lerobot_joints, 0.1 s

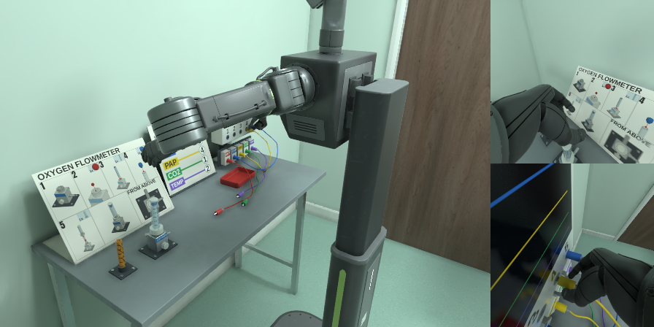R joints 51 50 -61 63 48 -56 123, 634 -435 172, 51 38 -78, 3 -91 -42, 10, tips 11 24 104, 13 55 105, 6 37 55, -8 36 48, -18 34 44. L joints 69 87 -95 142 14 -75 152, 435 330 311, 58 -27 -77, -42 -91 0, 21, tips 13 -16 104, 13 -63 106, 5 -36 62, -8 -34 55, -18 -33 50. Torso joints 885. Base. Camera -386 964 736, 55 -73 -40, -80 -61 1
{"right_j1.pos": 51.2, "right_j2.pos": 50.2, "right_j3.pos": -61.3, "right_j4.pos": 63.3, "right_j5.pos": 47.8, "right_j6.pos": -55.7, "right_j7.pos": 123.2, "right_grip.pos": 13, "right_thumb_x.pos": 11.0, "right_thumb_y.pos": 23.6, "right_thumb_z.pos": 103.7, "right_index_x.pos": 12.9, "right_index_y.pos": 55.4, "right_index_z.pos": 104.9, "right_middle_x.pos": 5.6, "right_middle_y.pos": 37.4, "right_middle_z.pos": 54.6, "right_ring_x.pos": -8.4, "right_ring_y.pos": 35.5, "right_ring_z.pos": 48.1, "right_little_x.pos": -18.4, "right_little_y.pos": 34.2, "right_little_z.pos": 44.3, "left_j1.pos": 68.8, "left_j2.pos": 87.1, "left_j3.pos": -95.4, "left_j4.pos": 142.1, "left_j5.pos": 13.8, "left_j6.pos": -75.2, "left_j7.pos": 152.2, "left_grip.pos": 26, "left_thumb_x.pos": 12.7, "left_thumb_y.pos": -15.7, "left_thumb_z.pos": 104.2, "left_index_x.pos": 12.9, "left_index_y.pos": -62.8, "left_index_z.pos": 105.6, "left_middle_x.pos": 4.8, "left_middle_y.pos": -36.2, "left_middle_z.pos": 62.2, "left_ring_x.pos": -8.1, "left_ring_y.pos": -33.9, "left_ring_z.pos": 55.5, "left_little_x.pos": -18.0, "left_little_y.pos": -32.7, "left_little_z.pos": 49.9, "t1.pos": 885.1, "forward.pos": 0.0, "left.pos": 0.0, "turn_left.pos": 0.0}

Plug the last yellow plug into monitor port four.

{"right_j1.pos": 49.8, "right_j2.pos": 51.9, "right_j3.pos": -61.4, "right_j4.pos": 66.2, "right_j5.pos": 48.3, "right_j6.pos": -56.5, "right_j7.pos": 123.3, "right_grip.pos": 17, "right_thumb_x.pos": 12.8, "right_thumb_y.pos": 21.5, "right_thumb_z.pos": 104.7, "right_index_x.pos": 12.8, "right_index_y.pos": 57.6, "right_index_z.pos": 104.6, "right_middle_x.pos": 5.5, "right_middle_y.pos": 37.4, "right_middle_z.pos": 58.9, "right_ring_x.pos": -8.4, "right_ring_y.pos": 33.8, "right_ring_z.pos": 52.3, "right_little_x.pos": -17.4, "right_little_y.pos": 32.8, "right_little_z.pos": 47.7, "left_j1.pos": 68.8, "left_j2.pos": 87.1, "left_j3.pos": -95.4, "left_j4.pos": 142.1, "left_j5.pos": 13.8, "left_j6.pos": -75.2, "left_j7.pos": 152.2, "left_grip.pos": 26, "left_thumb_x.pos": 12.8, "left_thumb_y.pos": -15.9, "left_thumb_z.pos": 104.2, "left_index_x.pos": 12.7, "left_index_y.pos": -62.9, "left_index_z.pos": 104.8, "left_middle_x.pos": 4.8, "left_middle_y.pos": -36.7, "left_middle_z.pos": 61.8, "left_ring_x.pos": -8.1, "left_ring_y.pos": -34.2, "left_ring_z.pos": 55.4, "left_little_x.pos": -17.8, "left_little_y.pos": -32.7, "left_little_z.pos": 49.6, "t1.pos": 885.1, "forward.pos": -0.1, "left.pos": 0.0, "turn_left.pos": 0.0}
